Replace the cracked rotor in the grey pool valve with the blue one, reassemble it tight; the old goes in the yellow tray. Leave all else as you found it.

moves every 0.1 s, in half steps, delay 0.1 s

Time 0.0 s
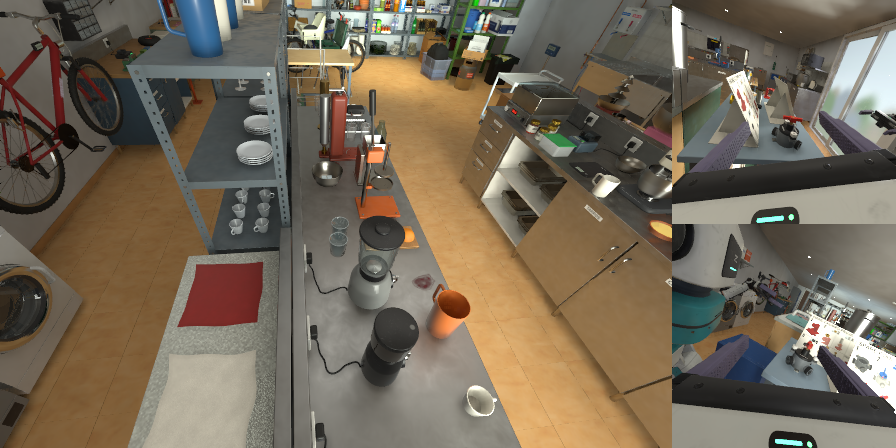C545 R482718000462507592588473538128e445745000 L415711059599507489492460409128e318758021

hold
R499500502
R498504506496496499500
R497510516490490496500e529494504
R496516523484486494500e546490508
R493524529478484492500e556482509
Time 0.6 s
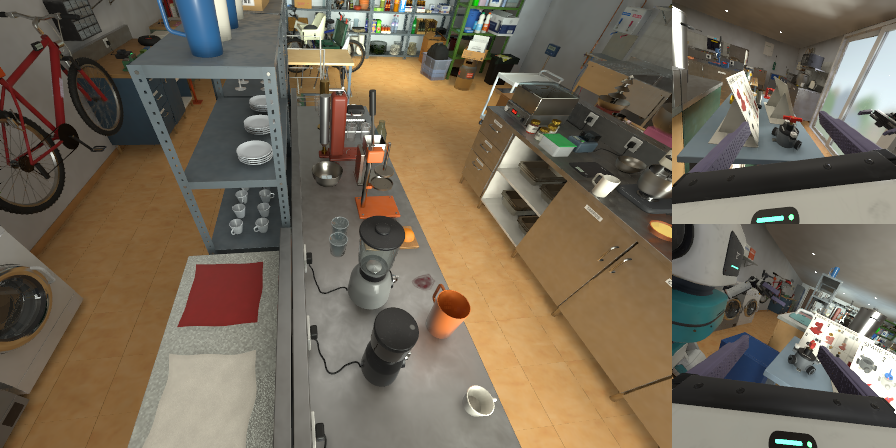C545 R482719000459511591587473542128e448744000 L415711058599507489492460409128e318758021

R495532527471482488500e566474510
R500536524463482484500e573462511
R508542515456484480500e576452510
R519544503453490478500e571440506
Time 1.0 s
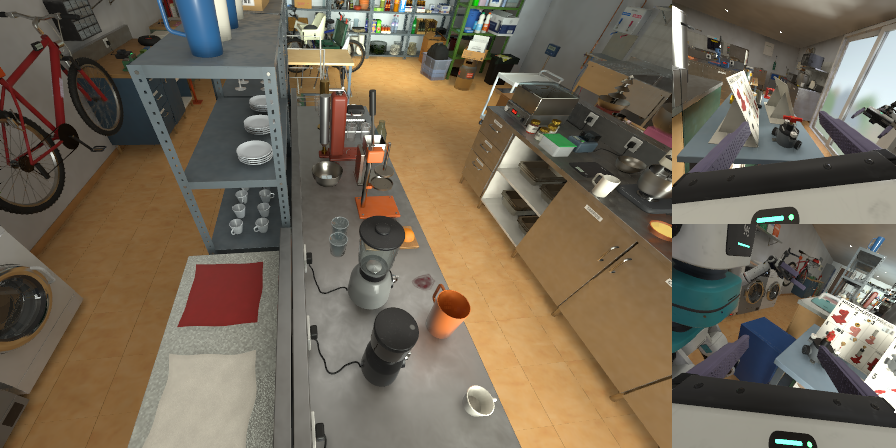C545 R481726000449534579577477559128e463738000 L415711059599507489492460409128e318758021

R530544489450496475500e562432501
R544540474449500474500e554424499
R553532461450506475500e542424497
R558524452453510475500e529430494
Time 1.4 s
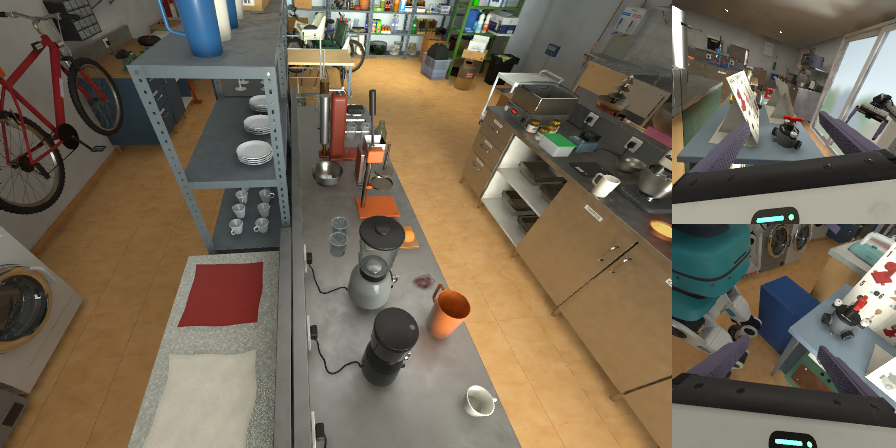C545 R488735000455569556571489570128e477723000 L415711059599507489492460409128e318758021

R557516446459514477500e518436492
R553508445465516480500e508442488
R543504450472514484500e502454489
R534500461479510487500e501468493
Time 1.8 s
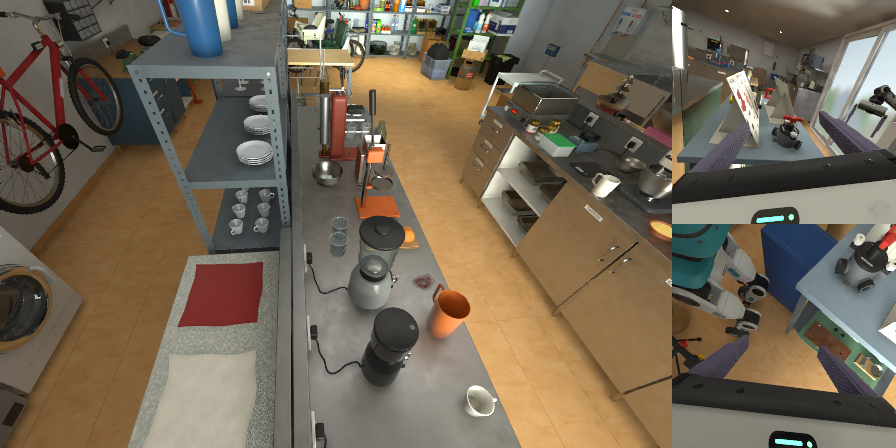C545 R500739000473590533576499565128e482709000 L415711059599507489492460409128e318758021

R521498476487506491500e500478494
R509498489e500488497
Re500500500
hold
